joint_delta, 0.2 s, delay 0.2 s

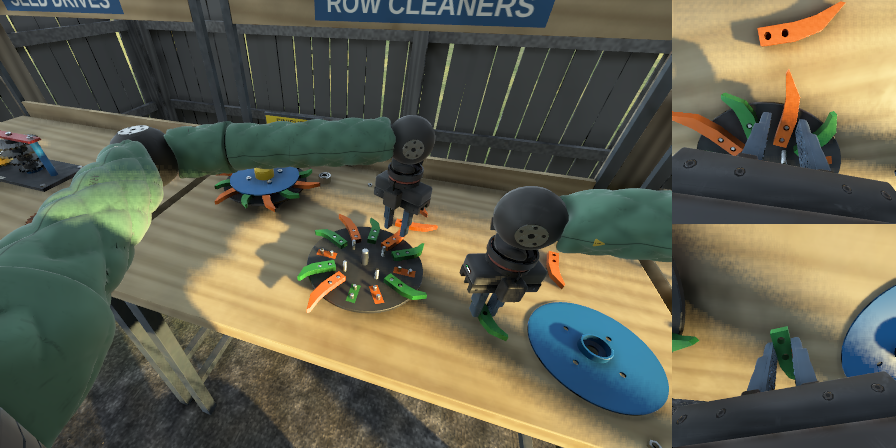R joints 101 46 -106 133 -91 79 -113, 545 -123 46, 0 0 -100, 34 -94 0, 19. L joints 84 37 -84 112 86 -94 49, 698 65 72, 0 0 -100, -43 -90 0, 32. Torso joints 594. Base. Camera 144 25 515, 74 25 -63, 31 -95 0

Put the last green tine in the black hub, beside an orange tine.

R520396527481543501651481 L507452504372496500556500 B500500500
